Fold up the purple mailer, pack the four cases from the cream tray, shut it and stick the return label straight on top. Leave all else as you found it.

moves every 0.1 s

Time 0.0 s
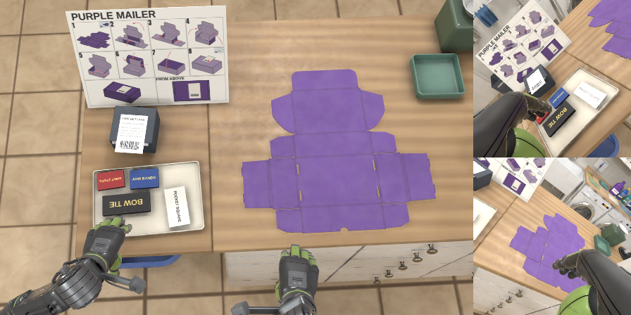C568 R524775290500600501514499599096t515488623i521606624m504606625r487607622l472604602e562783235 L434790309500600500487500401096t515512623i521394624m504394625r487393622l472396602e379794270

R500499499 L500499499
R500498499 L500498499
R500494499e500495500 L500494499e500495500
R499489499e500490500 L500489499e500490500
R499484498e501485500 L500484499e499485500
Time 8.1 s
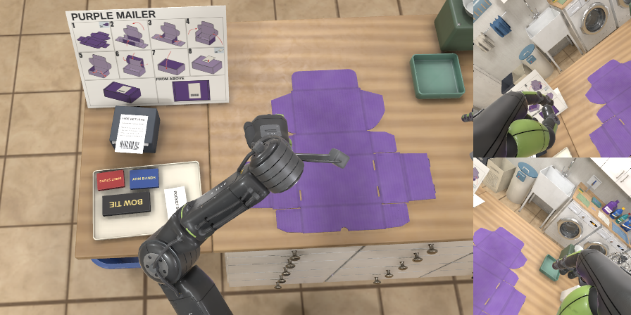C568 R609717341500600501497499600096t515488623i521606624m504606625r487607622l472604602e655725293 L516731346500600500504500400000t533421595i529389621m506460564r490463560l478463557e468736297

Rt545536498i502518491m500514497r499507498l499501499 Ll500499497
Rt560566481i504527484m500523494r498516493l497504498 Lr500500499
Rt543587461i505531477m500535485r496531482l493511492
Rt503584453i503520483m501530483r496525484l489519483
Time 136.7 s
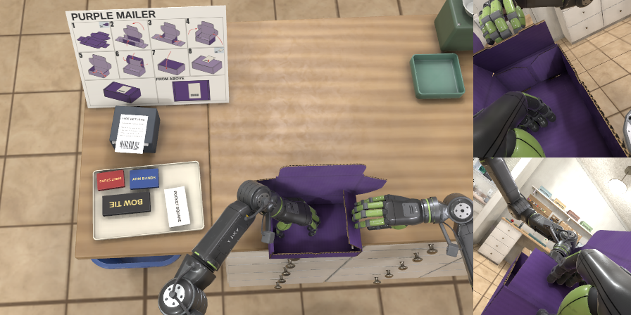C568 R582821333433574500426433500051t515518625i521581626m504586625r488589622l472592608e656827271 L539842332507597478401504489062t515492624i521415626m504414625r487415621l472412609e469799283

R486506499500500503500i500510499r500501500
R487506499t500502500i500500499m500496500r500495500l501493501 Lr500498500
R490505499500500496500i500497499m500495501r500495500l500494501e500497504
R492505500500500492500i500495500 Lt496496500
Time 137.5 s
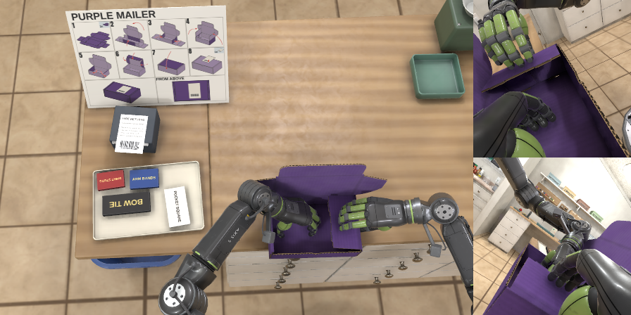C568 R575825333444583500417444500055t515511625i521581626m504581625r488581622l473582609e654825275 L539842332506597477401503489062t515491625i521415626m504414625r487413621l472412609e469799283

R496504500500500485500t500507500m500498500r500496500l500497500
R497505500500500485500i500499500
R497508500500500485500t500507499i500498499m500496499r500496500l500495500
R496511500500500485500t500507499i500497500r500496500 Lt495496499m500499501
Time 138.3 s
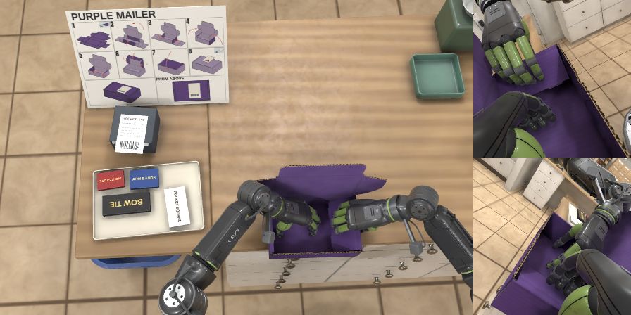C568 R573833333485599501401485500043t515518624i521575625m504576625r488573622l472575609e652816285 L539842332506597478401504489063t515492624i521415626m504415625r487414621l472412609e469799283

R496517500500499486500t500507499m500498500l500497500
R497514500500500489500t500509499i500497500m500497500 Lt495496500
R499507499500500494500t500510499i500497500m500496500r500499500l500498500
R501502499t500511498i500496499m500496499r500498500l500498500
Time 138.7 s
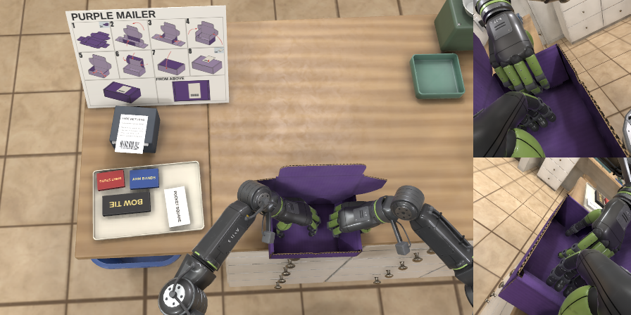C568 R573838333500600500400500500039t515519624i521573625m504573625r488571622l472572609e649814288 L539842332506597478401504489063t515492624i521415626m504414625r487414621l472412609e469799283

R502501499t501512498i500496499m500496499l500498500
R503500499t501513498i500494499m500495499r500498499l500498500
R503500499t501512498r500497499
R503500500t501512498i500494499m500495499l500498500 Lt495496501r500500501
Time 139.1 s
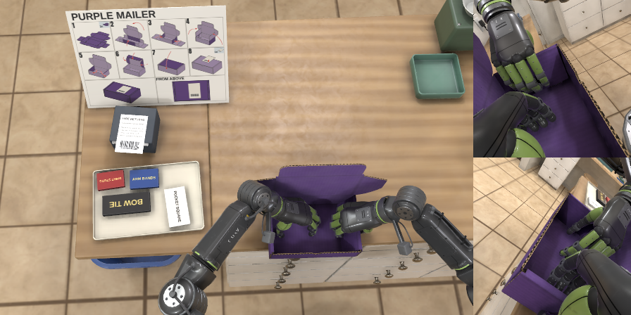C568 R575838333501600500400501500029t515526623i521569625m504570625r488569621l472570609e650814288 L539842332506597477401504489063t515492624i521415626m504415625r488414621l472412609e469799283

R502499500t502512497i500493499m500495499r500499500l500497500
R502499499t502512497i500492499m500494499r500499500
R502499499t501513497i500492498r500499500l500497500
R503499500t502513497i499491498m500494499
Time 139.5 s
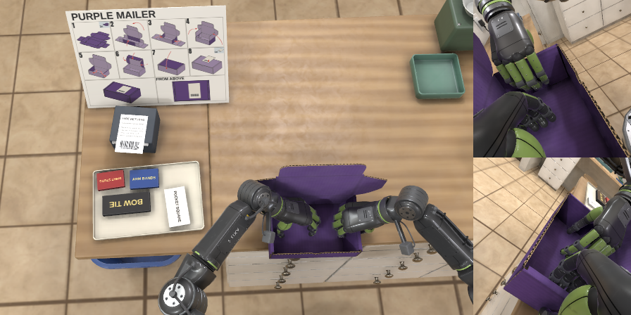C568 R576838333500600500400500499023t515529623i521567625m504568625r488568621l472567609e651814287 L539842332506597477401504489062t515491625i521415626m504414626r488414622l472412609e469799283

R504498500t502515496i499490497m500493498r500499500l500498500
Rt502515496i499489498m500492498r500498500 Lr500501500
Rt502516495i500487497m501491497l501498500
Rt502517494i500486496m501490497 Lt494497499
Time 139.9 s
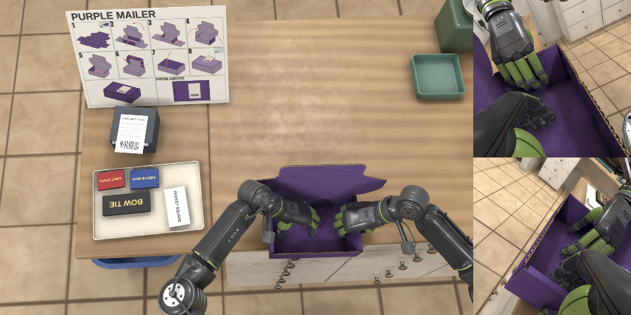C568 R576838333500600500400500499021t515531623i520567625m504567625r488567621l472565609e651814287 L539842332506597478401503489062t515491625i521415626m504414626r488414622l472412609e469799283

Rt503519494i500485496m501489497r500497499l500498500
Rt503520493i500485495
Rt503521492i499485495l500499500
Rt503523492i499484495m500489496l500499500 Lt494497500
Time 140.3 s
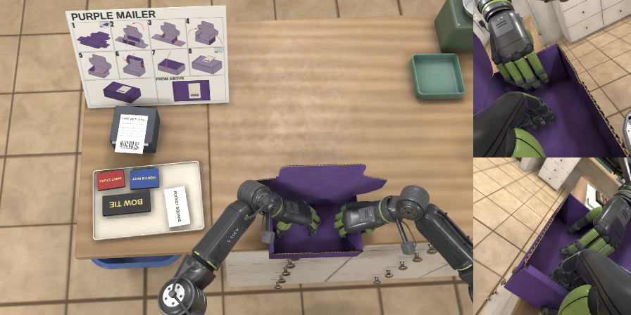C568 R576838333500600500400500499018t515532623i521564625m504565625r488565621l472563609e651814287 L539842332506597478401504489062t515491624i521415626m504414625r488414622l472412609e469799283

R500499499t503523491i499485495r500498500l500499500 Lr499501500
Rt503524491i500485495m500490496l500498500 Lt494497500
Rt504524490i500486495
Rt504525490i500486495m501492497r500498500
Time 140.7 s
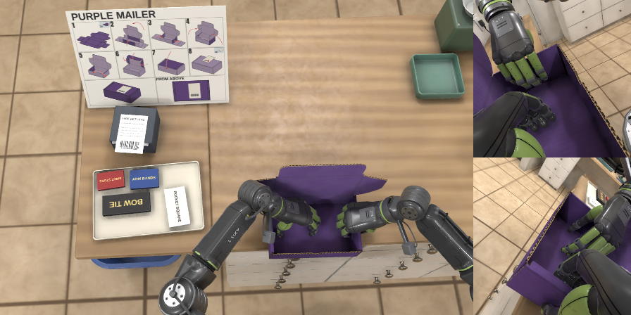C568 R577839333501600500400501500006t515537622i521557623m504558623r488563621l472561609e651814287 L540842332506597478401504489063t515493624i521415626m504415625r487415622l472412609e469799283

Rt504525489i499488496m500495499l500498500
Rt504526489m500495499r500498500
Rt504527487i499487495m500494498r500498500l500497500 Lm500497501
R496498500t505529487i499486495m501493498r500498500
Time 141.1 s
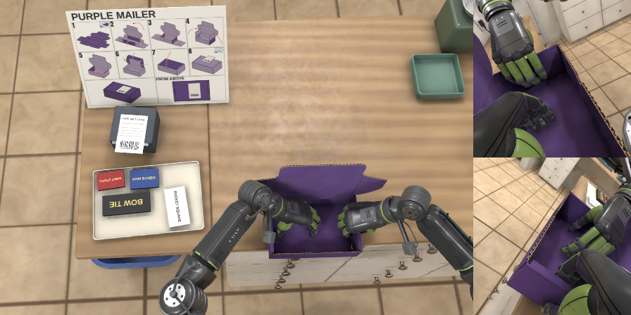C568 R577838333501600500400501500004t515537623i521556623m504557623r488561621l472559609e652814287 L540842332506597478401504489063t515493624i521415626m504415625r487415622l472412609e469799283

R496499500500500503500t504524490i500488496m501494498l500498500
R497500499500500509500t503518493i500492497m500496499
R498502499499500515500t502514495i500495498m500498499 Lm500497501r500499500
R499504499499500518500t502511497i499497499 Lt494495500
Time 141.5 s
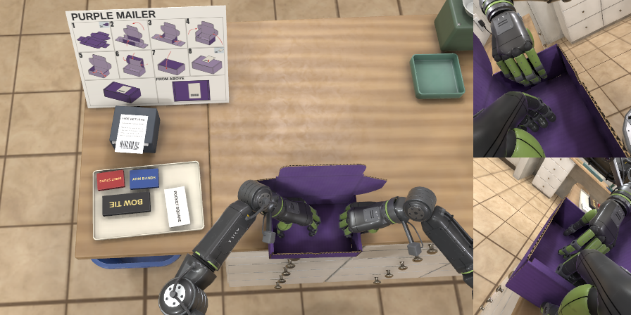C568 R577838333489599500401489500005t515536623i521555624m504556624r488560621l472557609e654816284 L540842332506597478401504489063t515492624i521415626m504415625r487414622l472412609e469799283

R499506499499500518500t502509497i499498499m500499499l501499500
R498507499499500518500t502507498i500499499r500501501 Lm500496501
R498508499499500516500t502507498m499500500
R497510499t502507498i501500500
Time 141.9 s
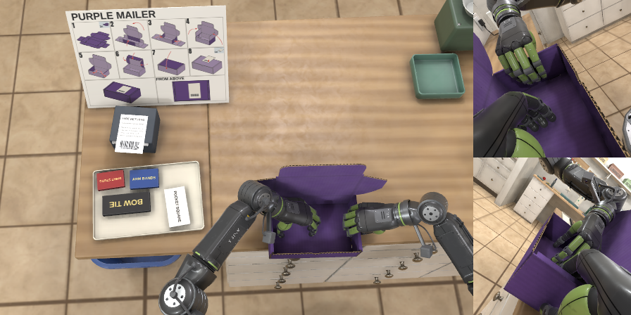C568 R578839333465594500406465499007t515534623i521556623m504556623r488560621l472559610e656822277 L539842332506597478401503489062t515492624i521415626m504414625r487414621l472412609e469799283

R497511499t501508499i500501501m500501501r500499500 Lt494496499
R497511499499501501500
Rt501510498l501497499
Rt501510497
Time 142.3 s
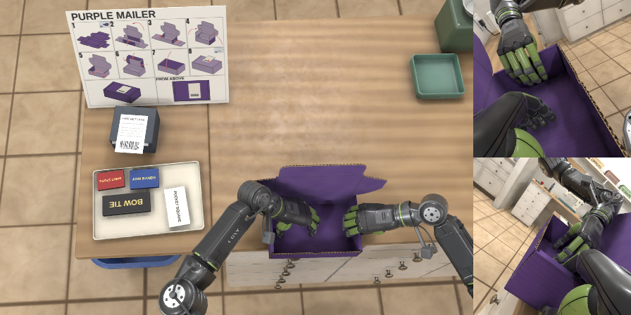C568 R578840333464593501407464498010t515532624i521557624m504557624r488560621l471559609e656822276 L539842332506597478401504488062t515492624i521415626m504414625r487413621l472412609e469799283

Rl501498499
R498508499498501500500t501513496i500498499m500499499r500499500 L499512497499501500500r500501500
R497507499498501496500t502519494i500494498m500497499r500498499 L499511497503501501500t495496500
R497506499498501492500t502520494l501499500 L498511497506502501500m501498501
R497504499498501490500 L498509497507502501500
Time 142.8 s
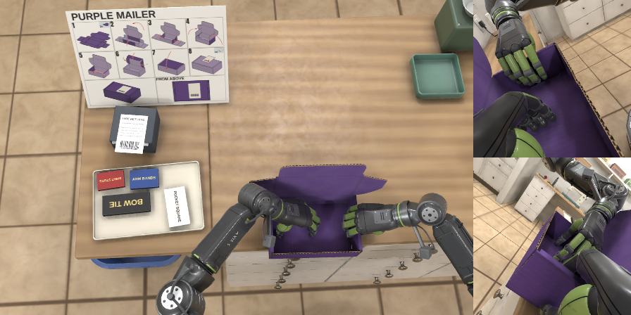C568 R578840333470595501405470499006t515535623i521555624m504556624r488558621l471559609e656821277 L539843332505598483401503489062t515491624i521415626m504414625r487414621l472412609e467799282

R496502499498501489500t502517494l501498500 L498506497507501501500t494497501
R496501498499501489500i499494497m500497498 L498497497508501500500
R497500498500500491500m500496498 L499490497507501500500
R498500498500500495500t502515495i500493497l500498500 L500490498t499501500m500501500
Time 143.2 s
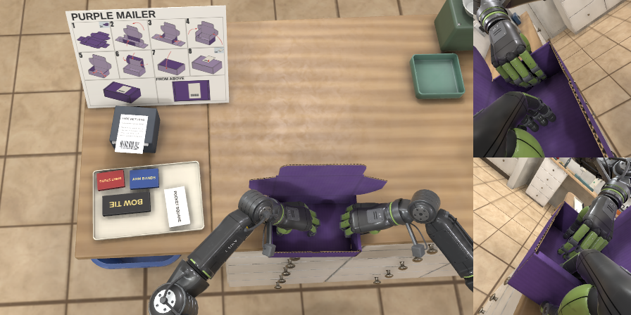C568 R577840333485599500401485499005t515537623i520557624m504557624r488558620l472558609e655818281 L539841332503600494401503490061t510489625i521415626m505412626r487414621l472412609e464798279

Lt504503500m499502500
Lt505503500
hold
B501500500
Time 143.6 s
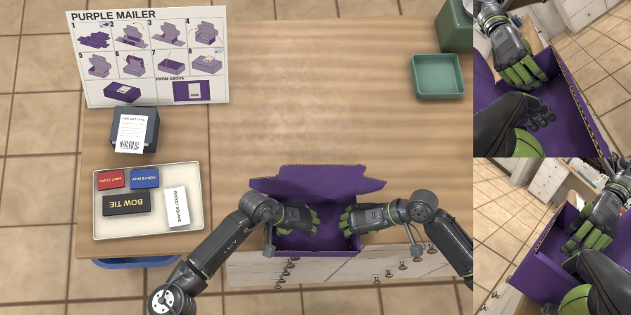C568 R577840333486599500401486500005t515537623i521557624m504557624r488558620l472557609e655818282 L539840332504600495400503491062t514491625i521415626m504414626r487414621l472412609e463798279

Ri499492497m501495498l500498500 B510500500
B522499500
Lm500501499 B531499500
B533499500
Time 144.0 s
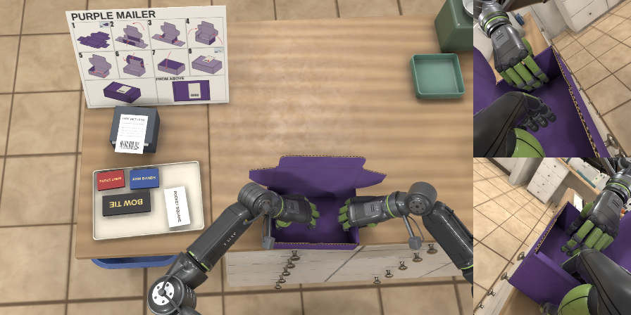C568 R577840339486599500401486499005t516537623i521557624m505556624r488558620l472556610e654818290 L538840339504600495400503491062t514492625i521415626m504414626r487414621l472412609e463798287

B527499500
B514500500
hold
hold
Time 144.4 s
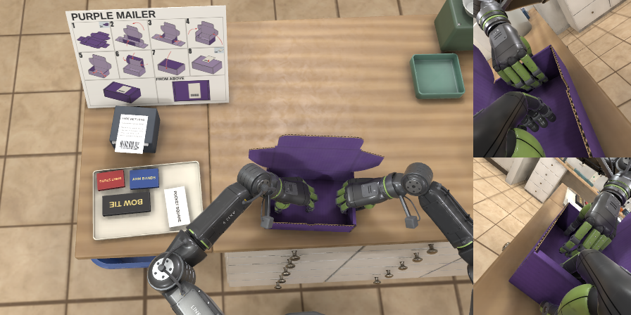C568 R577840349486599500401486500005t516537623i521557624m505556624r488558620l472556610e654818297 L538840348504600494400503491062t514492625i521415626m504415625r487414621l472412609e462798294

L500498496501500500500
hold
hold
L500500502
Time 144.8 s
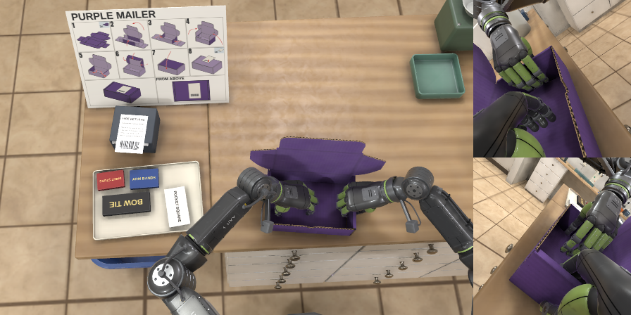C568 R577840347486599500401486500005t516537623i521557624m505556624r488558620l472556610e654818297 L538840346504600495400503491062t514492625i521415626m504415625r487414621l472412609e463798294

hold
hold
hold
R500499499500498500500 L500499499500499500500
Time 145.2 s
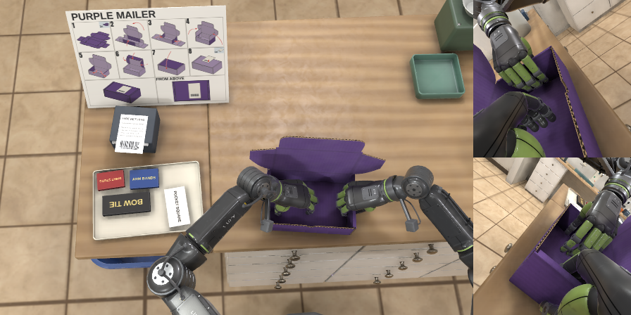C568 R577840348486599500401486500005t516537623i521557624m505556624r488558620l472556610e654818297 L538840346504600495400503491062t514492625i521415626m504415625r487414621l472412609e463798294

R500498500500496500500 L500498499
R500498500500495500500 L500498499499498500500
R500498499500495500500 L500498499
R500498499500495501500t499515494i500491497 L500498499499498500500
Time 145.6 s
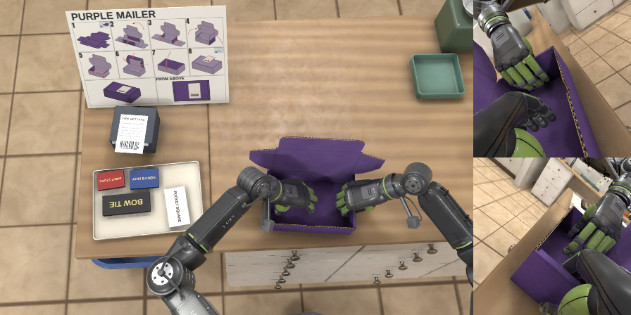C568 R576840348486599499401486493005t516537623i521557624m505556624r488558620l472555610e653817298 L538840347504600494401503488062t514492625i521415626m504415625r487414621l472412609e462798294

R500498499501495501500 L500499498
L500504499
L500509500499500500500
L500511500
